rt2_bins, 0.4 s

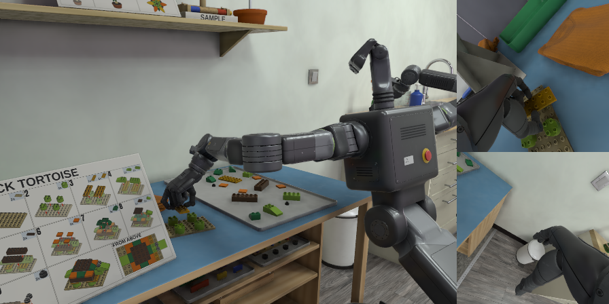R 320 -387 1003, 0 0 -100, 100 0 0, 96, tips 15 -12 123, 21 106 124, 4 106 125, -13 107 122, -28 104 102. L 363 607 793, 0 0 -100, -15 -99 0, 16, tips 17 -25 107, 17 -67 107, 6 -45 63, -10 -43 56, -22 -42 51. Base. Camera -657 1149 1254, 79 -57 -23, -58 -81 0

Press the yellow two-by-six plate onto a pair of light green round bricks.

0 128 128 128 128 128 128 0 128 128 128 128 128 128 128 128 128 128 128 128 128 128 128 112 144 116 128 128 127 253 128 128 128 128 128 128 128 128 128 128 128 128 128 128 128 128 128 128
